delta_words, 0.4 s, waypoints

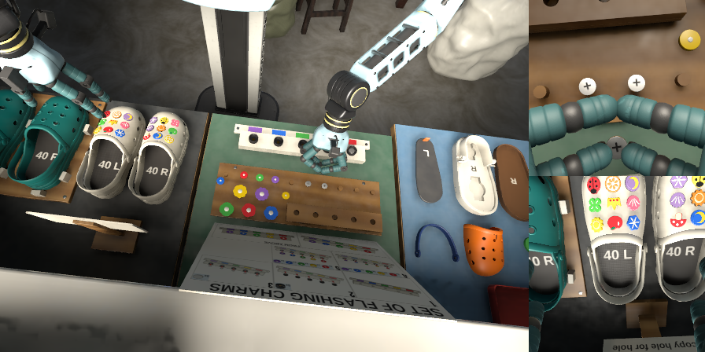R -353 470 328, 0 100 0, 99 0 -15, 112, tips 19 -66 131, 19 66 131, -19 66 131, -19 -66 131. L 187 660 267, -10 87 -49, -98 0 20, 0, tips 19 7 108, 19 -7 108, -19 -11 109, -19 11 109. Base. Camera 710, 6 93 35, 100 -6 0

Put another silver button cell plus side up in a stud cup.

R right 0 tipaway 0 L left 25 away 42 cw 3t500499500i500501499m500503498r500497498 B500500500
